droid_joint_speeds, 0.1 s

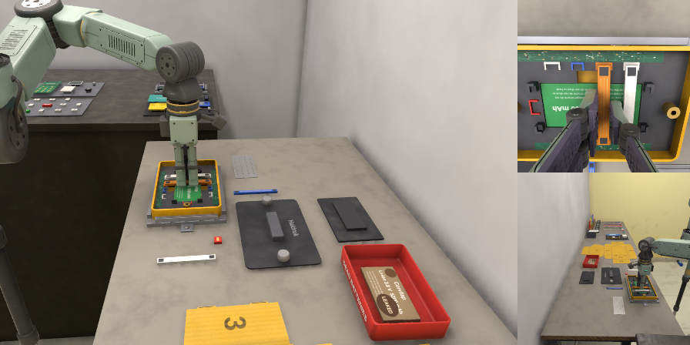R joints -93 108 84 134 73 82 -40, 536 136 40, 0 0 -100, 0 100 0, 12. Torso joints 613. Base. Camera 566 -630 459, 14 87 -47, 99 -14 3

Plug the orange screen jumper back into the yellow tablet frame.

[0.01, 0.00, 0.01, 0.00, 0.00, 0.00, 0.00, 0.77, 0.001, 0.000, 0.000, 0.00]
